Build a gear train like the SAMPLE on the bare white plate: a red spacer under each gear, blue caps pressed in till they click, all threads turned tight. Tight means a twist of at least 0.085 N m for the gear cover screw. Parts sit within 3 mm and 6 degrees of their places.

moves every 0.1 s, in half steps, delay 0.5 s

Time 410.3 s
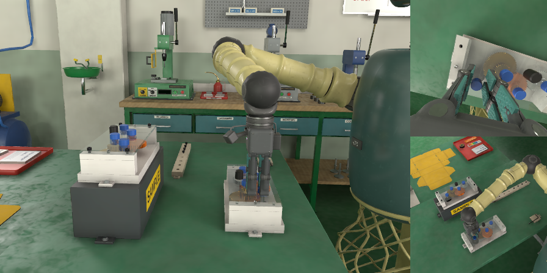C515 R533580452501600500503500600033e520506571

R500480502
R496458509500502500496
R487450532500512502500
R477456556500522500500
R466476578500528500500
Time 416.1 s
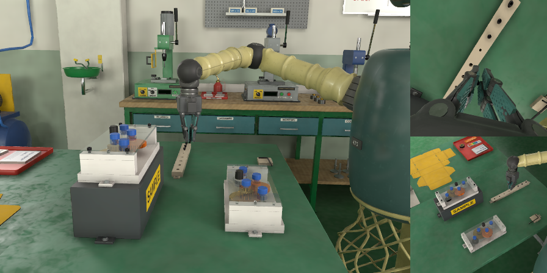C515 R488577562500600501595500531009e555510663

R540492404500446500500e459492435
R538490404500446500500
R538490404498446500500
R540490403498446500500
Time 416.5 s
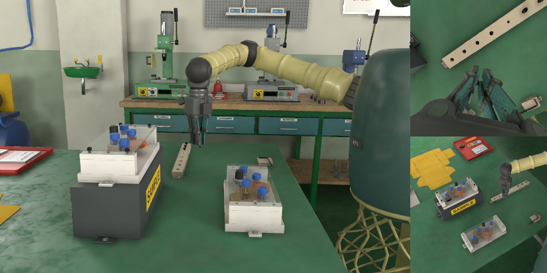C515 R496575541500600501574499567009e546507651

R540490404498446500500
R538490404498446500500e465502418
R540490404498446500500e467504419
R540492404498446500500e470502413
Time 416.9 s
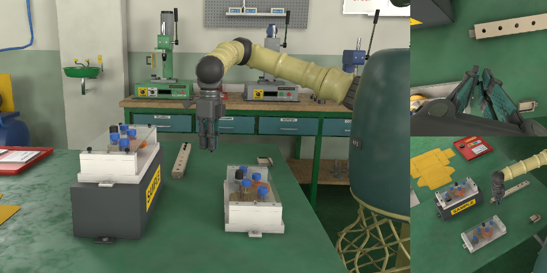C515 R505573520500600501540499592009e537505637

R540490404500446500500e475498412
R540490404500446500500e477502409
R538490404498446500500e479506409
R538492404498446500500
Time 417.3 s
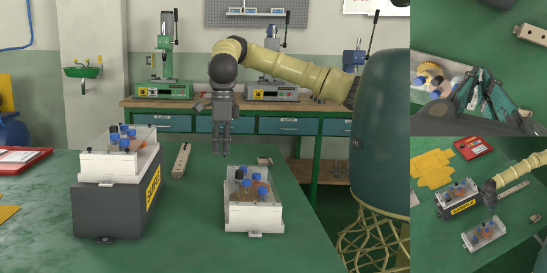C515 R514571498500600501499499600009e529503619

R540492404498446500500
R540490404498446500500
R540490404498446502500
R540492406498446502500
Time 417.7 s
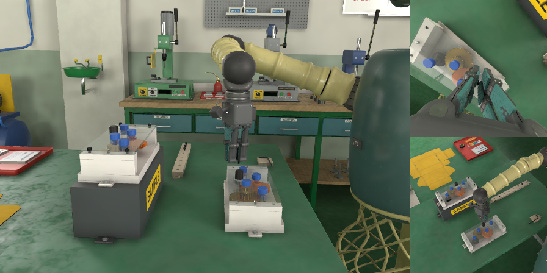C515 R523569477500600501458499591009e523503599

R537502410500446500500
R533516419500448500500
R523530446498468502500
R512536474498490502500
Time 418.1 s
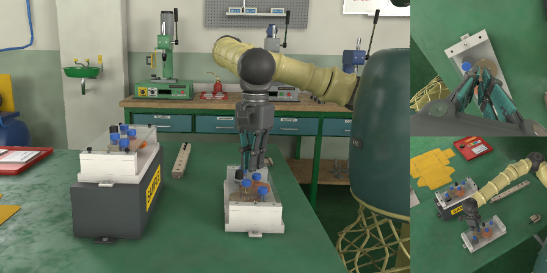C515 R531567456501600501424500566009e520504578

R503524495
hold
hold
R502500500
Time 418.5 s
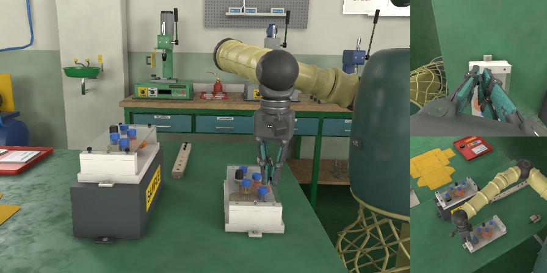C515 R539569437501600502405500531009e520507557

R502502500
R503512507
R503522513
R502522511
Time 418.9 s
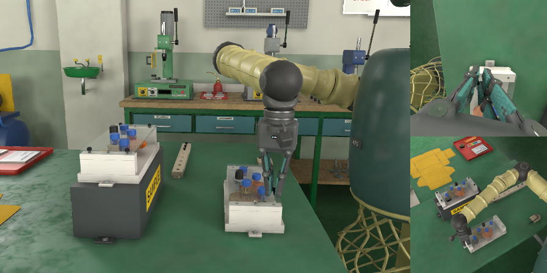C515 R540573435500600500405500530009e520510554

R499518504
R500516500
R502516500
hold
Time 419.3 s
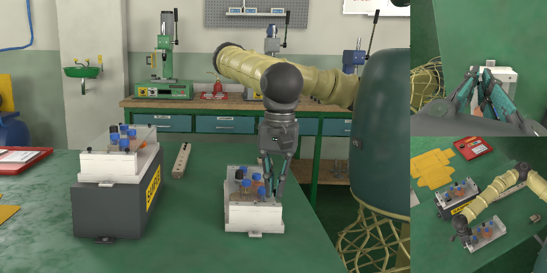C515 R540575436500600501405500530009e520510554

hold
R502500500
hold
hold
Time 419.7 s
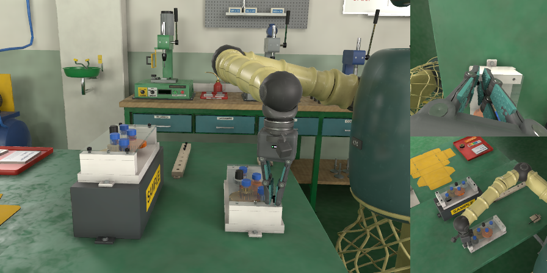C515 R540579437500600501405500530009e519513555

R502502500
R502504500
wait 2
R500504502500526498500
R497504503500556498500e501494504
R497504505500578500500
R497504505502594500500
R496504507502600500500
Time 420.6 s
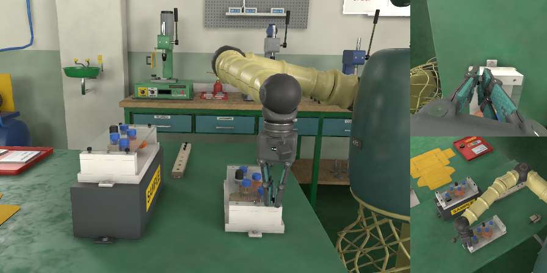C515 R540580437500600500405500530009e519513555

R498504508502602500500
R498504510500602500500
R500504510500602500500
R502504509502602500500
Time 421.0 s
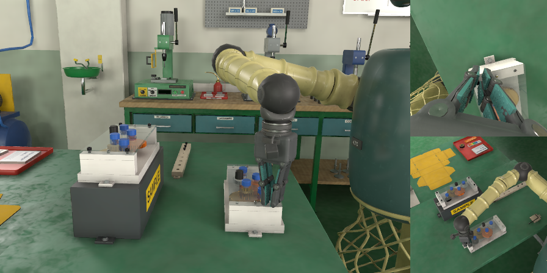C515 R539580438500600500422500562009e519511556

R502504509502602498500
R504502509502602498500
R506502508502602500500
R506502508502602500500
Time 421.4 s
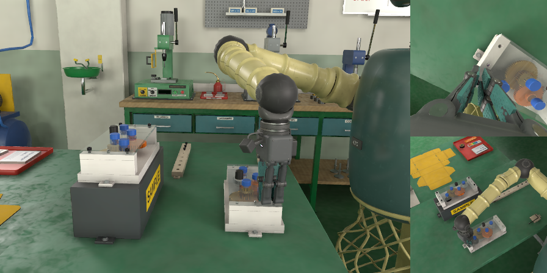C515 R539580439500600500488500599009e521504557

R507502506502602500500
R507500504502602498500
R508500502502602498500
R510500502502604500500
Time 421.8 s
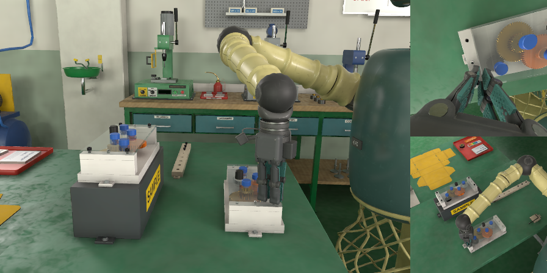C515 R539580441501600500561500579009e524497557

R508498500502606500500
R509498498502608500500
R507498495500608500500
R507496495500610500500
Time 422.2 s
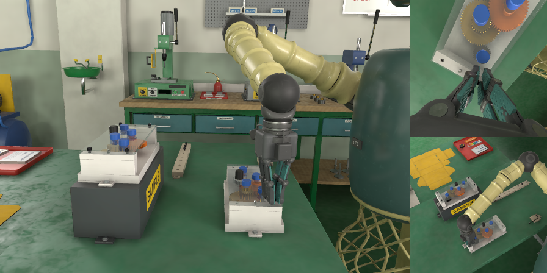C515 R541580442500600500599500513009e528487556

R506496493502612500500
R504494493502612500500
R502494492502612500500
R500494492500612500500
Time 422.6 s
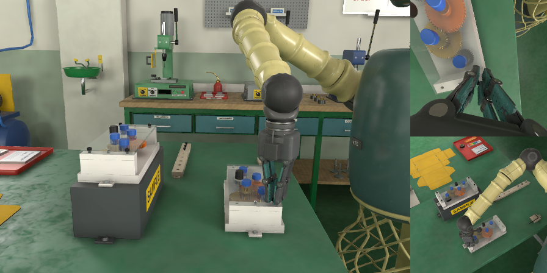C515 R542580441500600500578500438009e534476551

R497492493500598502500e560448460
R497492495502576502510e536470475
R498492498502548502507e507494495
R500492500500520502500
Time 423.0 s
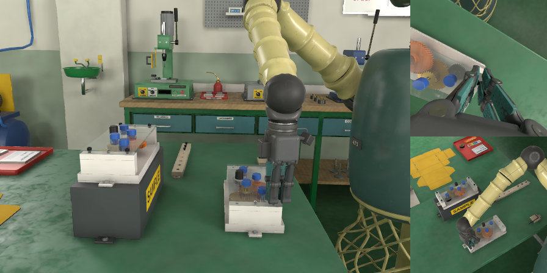C515 R543581439501600501505500400009e544465544

hold
hold
hold
hold
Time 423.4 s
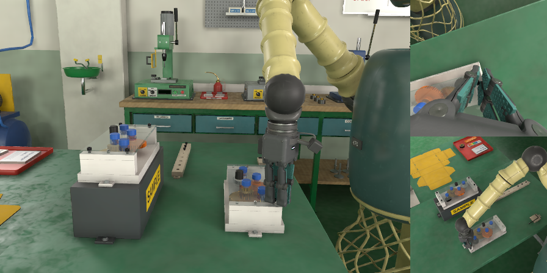C515 R543581438501600501437501422009e553456537

hold
hold
R500500500500476500500
R502500502500446500500
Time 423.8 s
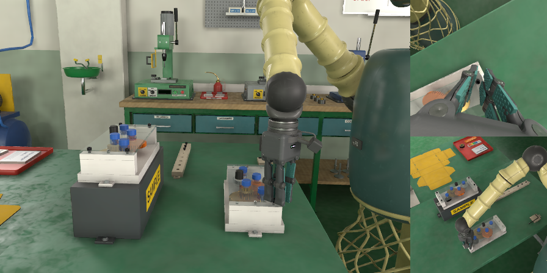C515 R543580438500600500430500428016e554456538

R503500507500420498500
R504500509500400500500
R502502509500392500500
R500502508500392500500
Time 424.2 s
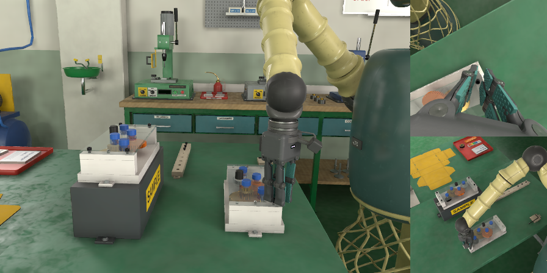C515 R543580438500600500430500428016e554456537

R498502508500392500500
R496500507500392500500
R497500505500394500500
R495500505500396500500
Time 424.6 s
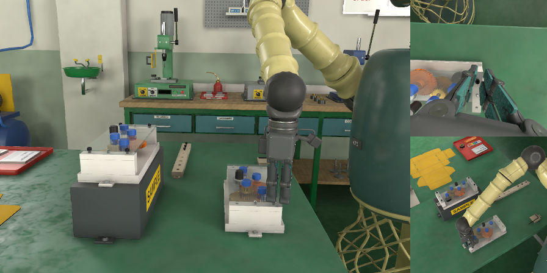C515 R543580439500600500481500402016e544464544

R493502505500396500500
R493500503500396500500
R494500501500398500500
R492500498500398500500
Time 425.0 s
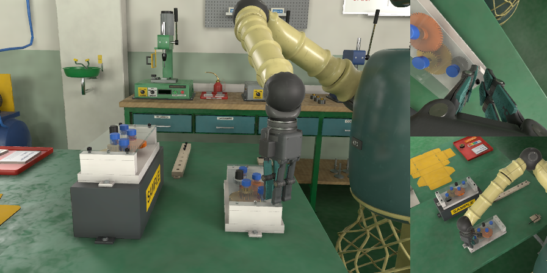C515 R543579441500600500560500420016e534477552

R493502496500396500500
R493502494500396500500
R495500495500396500500
R497500493500396500500
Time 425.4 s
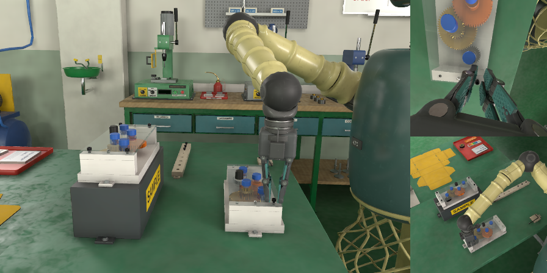C515 R541579442500600500599500488016e527488556

R497500493500398500500
R498500491500398500500
R500502492500396500500
R504502493498396500500
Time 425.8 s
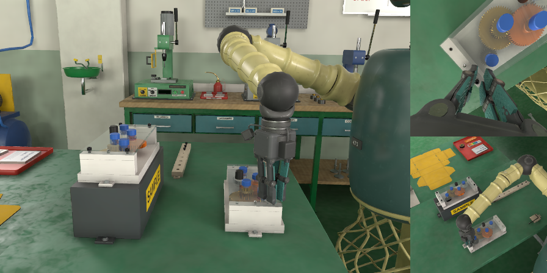C515 R540580441500600501578499563016e523498557

R504500493498396500500
R506500493500396500500
R506500493500402502500
R505500495500420502500
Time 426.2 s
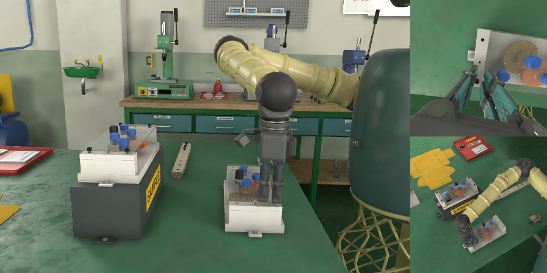C515 R539579440500600501509499600016e521506557

R504498499500442500484
R502498498500470500500
R500500498500492500500
hold
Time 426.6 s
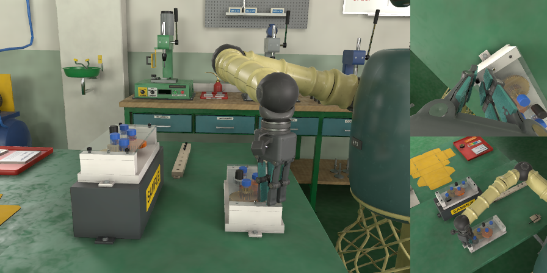C515 R540579438501600500435500576016e519513556

hold
hold
R502500500500508500500
R500500502500532500500
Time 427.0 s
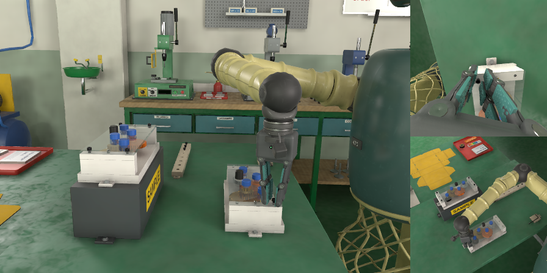C515 R540579437500600500408500540016e519515555

R498500502500558498500
R497500503500580498500
R497498505500596500500e503482507
R498498508500600500500
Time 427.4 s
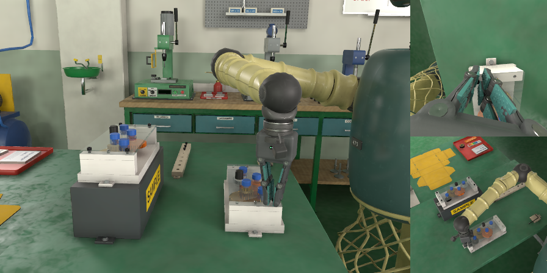C515 R540579437500600501408499540009e519515555

R498498508502600500500
R500498508502600500500
R500498508502600500500
R502498509500602500500
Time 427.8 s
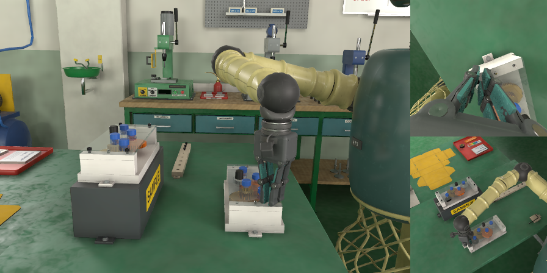C515 R539579438501600501431500573009e519512556

R505498507502602500500
R505498507502600500500
R505498505502600500500
R507498506500600500500
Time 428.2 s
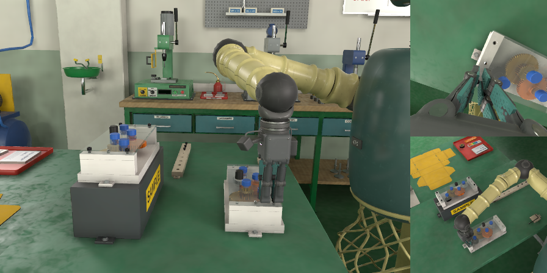C515 R539580440500600500511500599009e521505557

R507498504500600500500
R508496502500602498500
R508496502502602498500
R508496500502600500500
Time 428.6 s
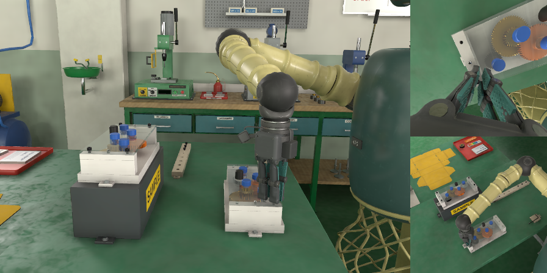C515 R540580441500600500572500570009e523499557

R507496497500602500500
R505496495500604500500
R506496493500606500500
R504496493502606500500
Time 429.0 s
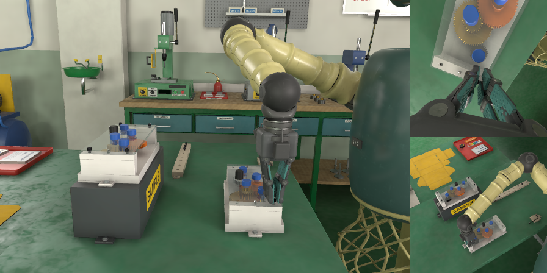C515 R541580441500600500599500489009e528487555

R502496492502606502500
R500496492500608502500e553438467
R498496491500610502500
R496496491502612502500
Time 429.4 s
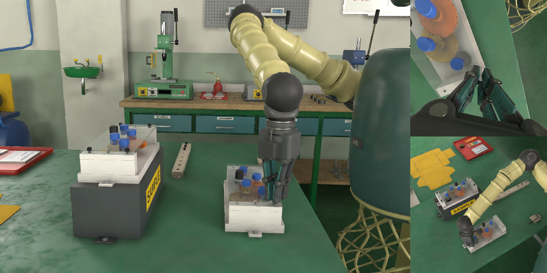C515 R543580441501600500562500422008e534477551

R495494493502598502500
R495494495500576502510
R497494497500548502508
R498494500500520502500
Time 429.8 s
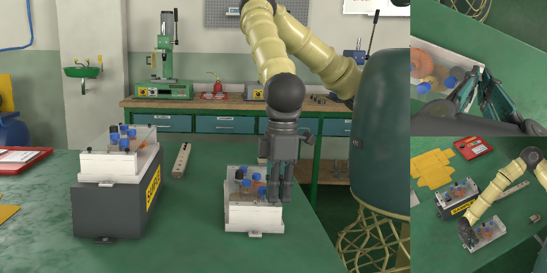C515 R543580439501600500495500400008e541468546

hold
hold
hold
R500500500500494500500
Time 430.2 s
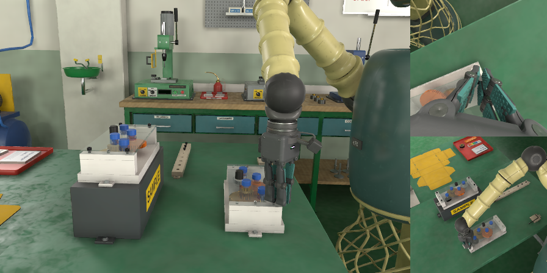C515 R543580438501600500429501430009e552458539

R502500500500474500500
R503502503500448500500
R505502507500420500500
R502500509500398500500
